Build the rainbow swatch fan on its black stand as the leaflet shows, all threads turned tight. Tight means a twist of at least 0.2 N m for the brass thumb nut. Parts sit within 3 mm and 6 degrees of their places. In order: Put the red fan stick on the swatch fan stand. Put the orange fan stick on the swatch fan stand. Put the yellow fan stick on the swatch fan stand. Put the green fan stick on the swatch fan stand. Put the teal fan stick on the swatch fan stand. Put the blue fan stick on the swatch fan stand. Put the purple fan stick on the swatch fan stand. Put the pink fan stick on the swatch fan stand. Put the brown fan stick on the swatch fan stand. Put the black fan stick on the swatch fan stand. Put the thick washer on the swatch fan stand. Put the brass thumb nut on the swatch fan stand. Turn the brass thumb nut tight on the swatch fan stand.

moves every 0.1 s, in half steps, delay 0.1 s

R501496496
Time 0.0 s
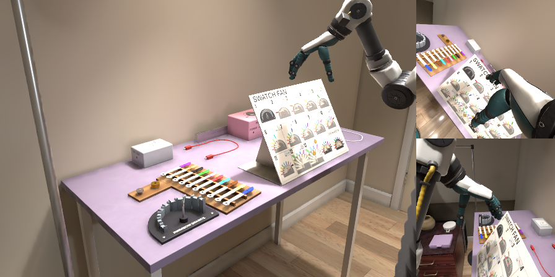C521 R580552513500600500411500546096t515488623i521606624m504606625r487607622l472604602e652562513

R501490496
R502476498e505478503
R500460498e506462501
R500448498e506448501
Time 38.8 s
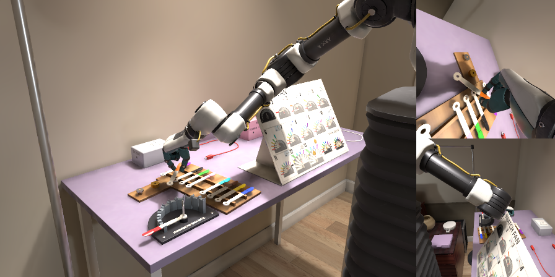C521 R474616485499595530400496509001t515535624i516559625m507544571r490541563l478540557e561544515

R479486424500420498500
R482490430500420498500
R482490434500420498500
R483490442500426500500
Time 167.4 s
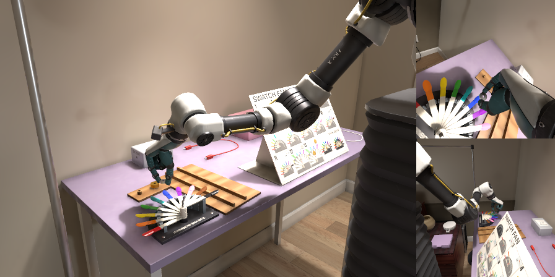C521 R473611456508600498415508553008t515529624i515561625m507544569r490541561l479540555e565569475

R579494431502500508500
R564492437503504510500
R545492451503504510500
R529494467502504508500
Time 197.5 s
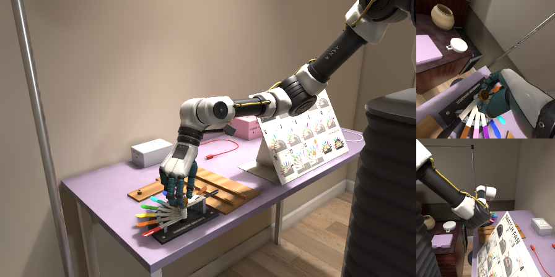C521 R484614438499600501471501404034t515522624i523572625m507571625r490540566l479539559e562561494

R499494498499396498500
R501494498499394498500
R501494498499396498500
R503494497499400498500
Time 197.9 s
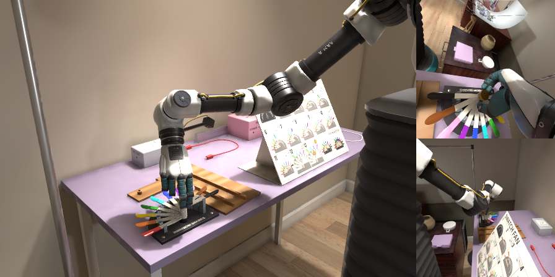C521 R483615438498600501539501408034t515522624i523572625m507571625r490540566l479539559e548556477

R503492495501410496500
R505492497501422498500
R507492496501438498500
R508492500501464498500
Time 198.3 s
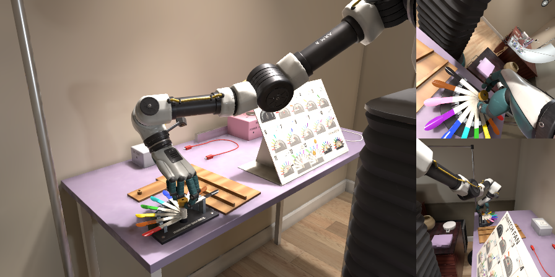C521 R483615438499600499581501441034t515522624i523572625m507571625r490540566l479539559e538546456

hold
R507494502502498499500
R506494500
hold
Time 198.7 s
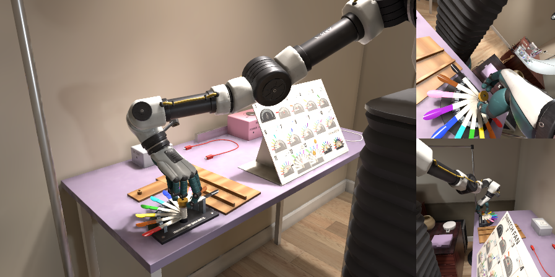C521 R484614438500600500584500446034t515522624i523572625m507571625r490540566l479539559e536543453

hold
Rt500501500i500498500m500498500
Rt500504500i500495500m500496500
hold
R506496498i500495500m500496500
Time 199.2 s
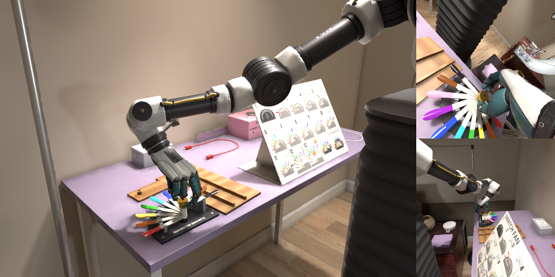C521 R484614438500600500584500446029t515524624i523569625m507568625r490540566l479539559e536543453

Rt500503500i500495500m500496500
Rt500503500i500495500m500496500
Rt500503500i500495500m500496500
Rt500498500i500499500m500496500
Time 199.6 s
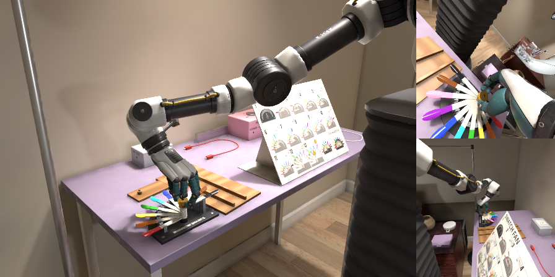C521 R484614438500600500584500446022t515527624i524563626m507564625r490540566l479539559e536543453

Rt500504499i500498499m500499499
Rt501510497i499496498m499497498r500501498l500500498
Rt501514497i499494498m499496498r500500497l501500497
Rt501511498i499495499m500496499
Rr500500497l501501497
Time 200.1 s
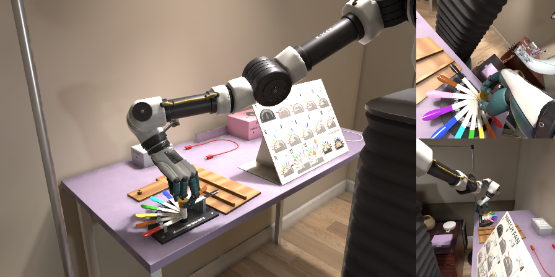C521 R484614438500600500584500446020t515528624i523563625m506563624r490540564l479539557e536543453

Rr500500497
Rt501510497i499494498m500496498l500500498
R504496501500518500500t501511497r500500497l500500498
R504496501500542500500l500500498
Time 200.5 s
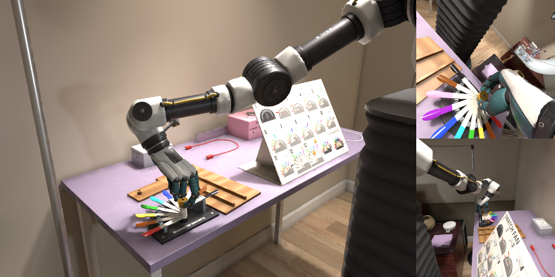C521 R484614438500600500582500443019t515528624i523562625m506563625r490540560l479540554e537544454

R502496501501562502500r500501497l500501498
R502496501501580502500t502513497i499493498m499495498l500501498
R502496501498592501500i499492498m499494498r500501498
R502496501498600501500l500501499
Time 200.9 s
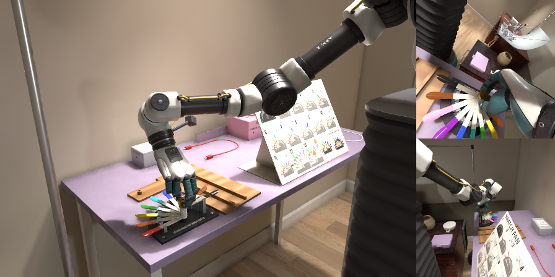C521 R484614438500600501545501411019t514529624i524563625m506563625r490541557l478541552e546555473

R502496501498604501500r500501499l500501499
R504496501498606501500
R502496501499604502500
R502496501499600502500i498491497r499501499
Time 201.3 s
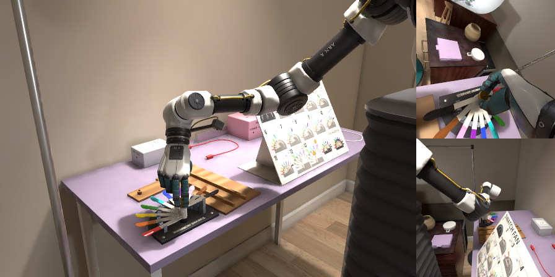C521 R484614438501600501477501403018t514530624i524563626m506564625r490542557l478542551e560560492

R502496499499596502500
R502496499501594502500
R502496501501596502500
R502496501501602502500
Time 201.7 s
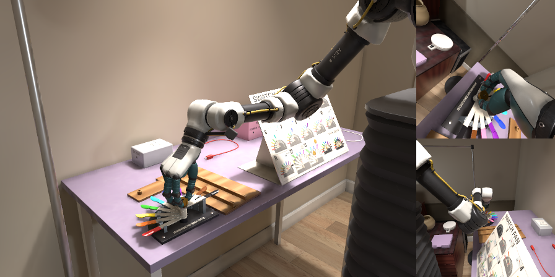C521 R484614438501600500423500436019t514530624i524564626m505564625r490542556l478542551e571567493

R502496501501608502500
R502496501502616501500
R502496501502624501500
R502496501502628499500
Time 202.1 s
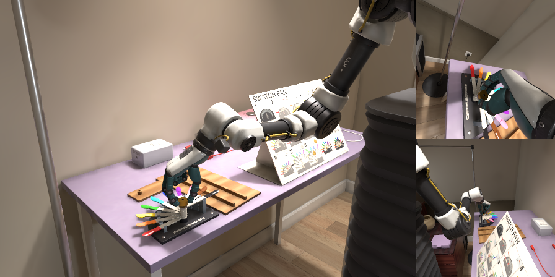C521 R484614438500600499400500507018t515530624i524564626m506563625r490542556l478542551e579576474

R502496501502630499500
R504496501504628499500
R504496501504628499500
R504496501502628499500
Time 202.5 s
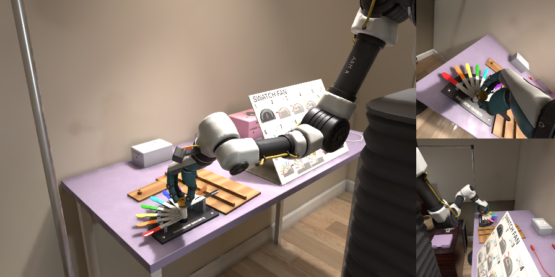C521 R484614438500600499442501581018t516529624i524564625m505562624r490542556l478542551e572573452

R504496501502630499500
R504496501502616499500
R504494501502596499500
R504494501502564499500
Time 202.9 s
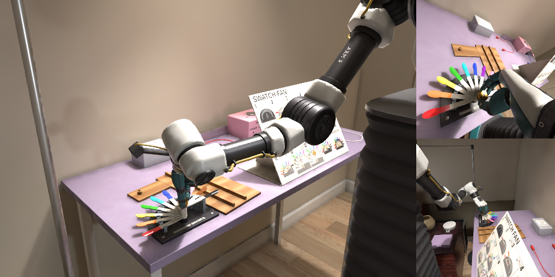C521 R484614438500600500516500599018t515529624i524563625m505561624r490542556l478542551e556561439

R504494501500532500500t501514496m501497499r500501500
hold
hold
Rt501513496
